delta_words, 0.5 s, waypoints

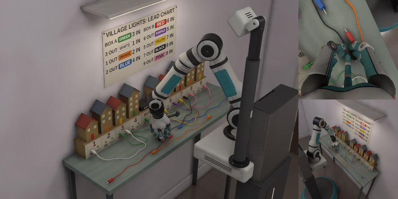R 88 1348 1948, 19 96 22, -63 29 -72, 22, tips 0 -18 147, 16 -5 147, 13 16 147, -12 15 147, -18 -6 147. Base. Camera 2229, 1 50 86, 100 -1 0

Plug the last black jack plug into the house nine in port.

R left 4 up 2 near 3 close 22t500511495i485504492m490488492r510487492l513504493
